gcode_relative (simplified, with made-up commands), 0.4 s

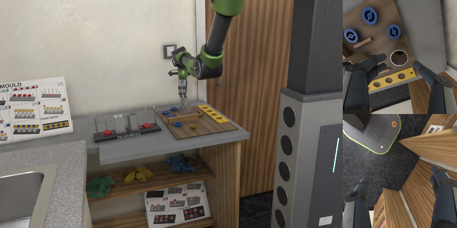R 179 -160 904, 26 16 -95, 72 62 30, 126, tips 0 -75 146, 12 74 147, -12 74 147. L 691 268 972, 0 0 -100, 92 -39 0, 56, tips 0 37 146, 12 -36 146, -12 -36 146. Base. Camera -814 583 1384, 93 -14 -33, -17 -98 -6

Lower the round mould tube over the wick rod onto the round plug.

T2 G91 G1 X-0.9 Y2.1 Z-17.9 A-0.5 B0.1 C0.0 S49.6
T2 M100 (thumb) 0.0 -4.0 -1.0
T2 M100 (index) 0.0 3.4 0.0
T2 M100 (middle) 0.0 2.3 0.0
